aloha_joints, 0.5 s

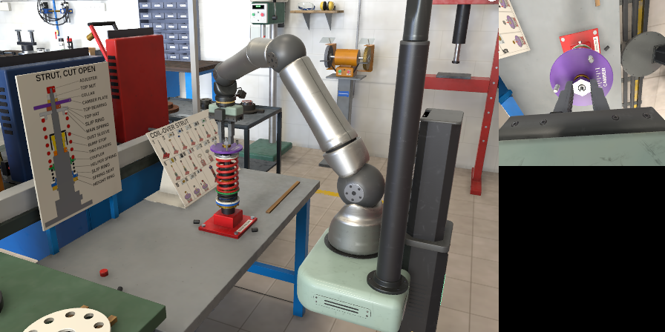R joints 4 31 -29 84 16 70 60, 553 -229 1047, 0 0 -100, -100 10 0, 26. Torso joints 502. Base. Camera -179 1057 1483, 42 -84 -34, -89 -45 -1
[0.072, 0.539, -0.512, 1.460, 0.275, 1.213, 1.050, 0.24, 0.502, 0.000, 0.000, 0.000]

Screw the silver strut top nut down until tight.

[-0.079, 0.598, -0.755, 1.463, 0.421, 1.244, 1.964, 0.00, 0.502, 0.000, 0.000, 0.000]
